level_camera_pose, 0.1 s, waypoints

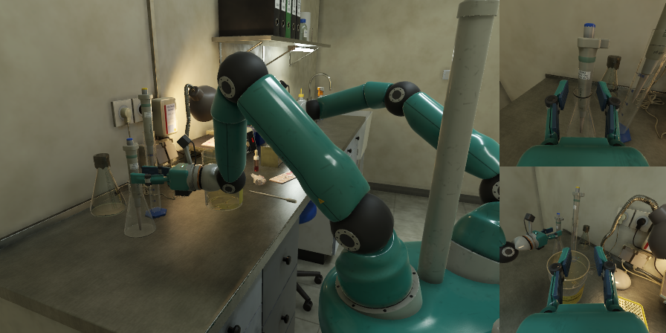R -12 177 1057, -95 5 -31, -31 -15 94, 40. L -276 280 821, -99 0 16, 16 1 99, 50. Camera 1343, 0 30 95, 100 1 0
R497544514405505469469485594040 L431570455401500516516501599050

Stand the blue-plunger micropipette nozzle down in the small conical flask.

R497544514405505468468484593040 L446565453401500515515501599050
